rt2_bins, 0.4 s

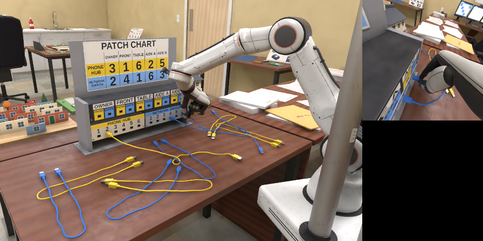R 669 287 68, 33 14 -93, 40 -92 0, 0, tips 19 57 175, 23 79 178, 9 63 90, -14 60 80, -31 60 72. Base. Camera -505 655 508, 90 -26 -36, -27 -96 2

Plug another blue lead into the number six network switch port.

0 122 123 127 128 128 128 255 125 99 140 122 156 141 128 128 133 128 126 134 128 127 131 128 128 128
